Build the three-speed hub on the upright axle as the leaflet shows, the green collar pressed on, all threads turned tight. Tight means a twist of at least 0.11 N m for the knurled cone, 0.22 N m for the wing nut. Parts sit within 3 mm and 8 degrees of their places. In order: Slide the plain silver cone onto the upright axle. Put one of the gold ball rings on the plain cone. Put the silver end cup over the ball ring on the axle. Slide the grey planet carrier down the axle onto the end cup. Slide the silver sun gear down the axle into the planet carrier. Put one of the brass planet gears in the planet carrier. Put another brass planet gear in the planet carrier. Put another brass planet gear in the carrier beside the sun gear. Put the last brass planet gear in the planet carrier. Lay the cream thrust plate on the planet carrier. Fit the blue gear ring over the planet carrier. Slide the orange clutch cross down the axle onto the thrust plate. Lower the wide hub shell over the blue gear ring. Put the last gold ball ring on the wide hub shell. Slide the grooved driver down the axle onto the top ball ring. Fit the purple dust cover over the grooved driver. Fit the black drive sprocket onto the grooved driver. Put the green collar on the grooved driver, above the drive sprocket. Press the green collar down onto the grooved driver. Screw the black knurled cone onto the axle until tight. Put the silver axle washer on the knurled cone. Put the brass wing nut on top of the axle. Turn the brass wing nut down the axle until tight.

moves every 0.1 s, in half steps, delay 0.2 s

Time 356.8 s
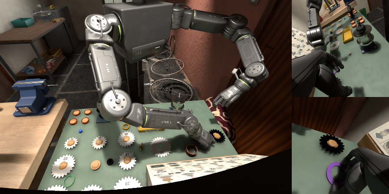C542 R570651338508598519592500460030t513509592i513568591m505537561r491534554l482533549e475580330 L593618370494599512589500545042t513488605i520433606m505433606r492466556l482467550e615547441

R499486502r500500498l500500498
R496472507
R492460514500498500500m500500497r500500498l500500498
R484446532500490500500e487472479
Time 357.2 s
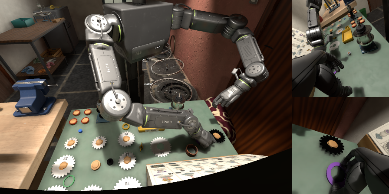C542 R570650338508598519592500460030t512510592i513568591m506537557r491534551l482533546e474579329 L593618370494599512589500545042t513488605i520433606m505433606r492466556l482467550e615547441

R472430556500476500500
R463418576500464500500
R458414589500456500500t501505499m500501499r500501499l500501499
R454412596502454501500
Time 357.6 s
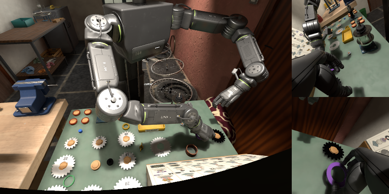C542 R568642343507598519594500465030t512510592i513568591m506537555r492534550l482533545e472575326 L593618370494599512589500545042t513488605i520433606m505433606r492466556l482467550e615547441

R453412597502454501500
R453410597502454501500e500444479
R453412597502452501500t500504499r500501499l500501500e508440482
R451416596502454501500e512446486
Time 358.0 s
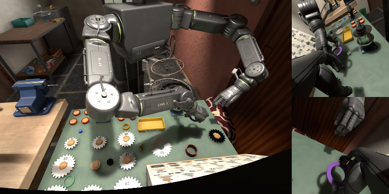C542 R560625360502598520600500494031t513510592i513568592m505538554r492534549l482534544e469565321 L593618370494599512589500545042t513488605i520433606m505433606r492466556l482467550e615547441

R451424596502454501500e518450489
R455442590502460501500
R462466577502468501500
R472496556502476501500
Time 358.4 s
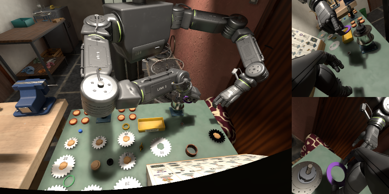C542 R553612375497598520598500518031t513510592i513569592m505538554r492535548l482535544e470558319 L593618370494599512589500545042t513488605i520433606m505433606r492466556l482467550e615547441

R482526536500482500500
R489546519500486500500
R492558509
R496548502
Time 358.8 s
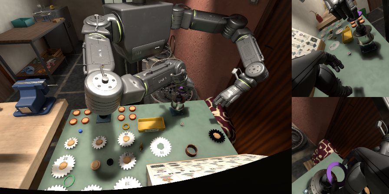C542 R548610385493598519594500533031t513510592i513569592m505538554r492535548l482535544e473557319 L593618370494599512589500545042t513488605i520433606m505433606r492466556l482467550e615547441

R496530502
hold
R497502501
hold
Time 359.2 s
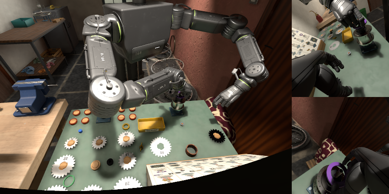C542 R547618386492598519593500537031t513510592i513569592m505538554r492535548l482535544e473562321 L593618370494599512589500545042t513488605i520433606m505433606r492466556l482467550e615547441

hold
R498500499
R498502499
R498504499
R497506501
R497510501
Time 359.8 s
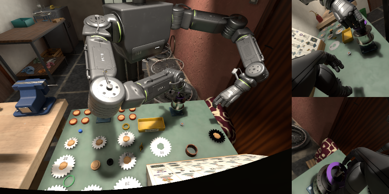C542 R547619386492598519593500537031t513510592i513569592m505538554r492535548l482535544e473563321 L593618370494599512589500545042t513488605i520433606m505433606r492466556l482467550e615547441

R497514501
R497514501
R497514501
R497514501
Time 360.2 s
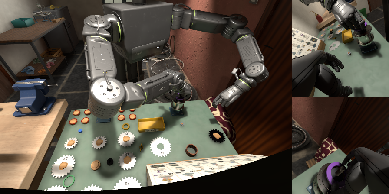C542 R547621386492598519593500537031t513510592i513569592m505538554r492535548l482535544e473564321 L593618370494599512589500545042t513488605i520433606m505433606r492466556l482467550e615547441

R497514501
hold
hold
hold
